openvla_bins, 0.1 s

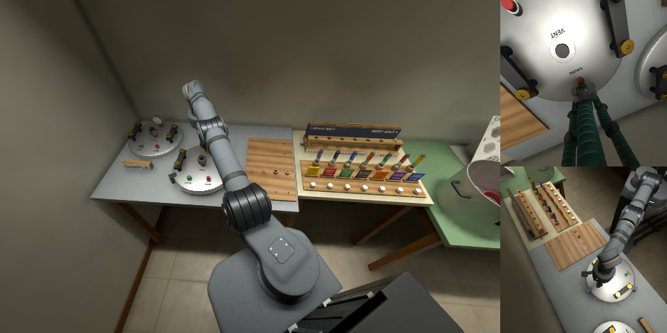R -232 -129 1013, -4 55 83, -96 19 -18, 35. Base. Head -28 51. Camera 829, 0 -63 -78

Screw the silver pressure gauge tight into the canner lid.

128 128 128 128 128 128 63 128 128 128 128 128
